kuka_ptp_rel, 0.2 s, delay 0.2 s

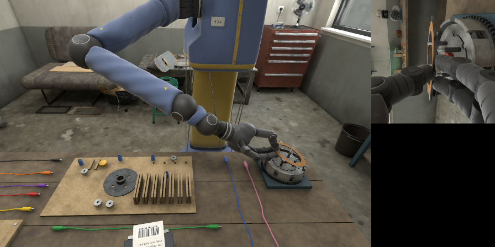R joints 72 40 -98 105 -16 16 -119, 711 115 121, -1 92 -39, 2 -39 -92, 0, tips 0 -10 176, 15 9 178, -15 9 177. Torso joints 733. Base. Camera 1228 -191 579, -82 -1 -57, -2 100 1

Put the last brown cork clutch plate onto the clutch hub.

PTP_REL {A1 -0.39, A2 -0.19, A3 -0.14, A4 -0.45, A5 0.20, A6 0.12, A7 -0.41}
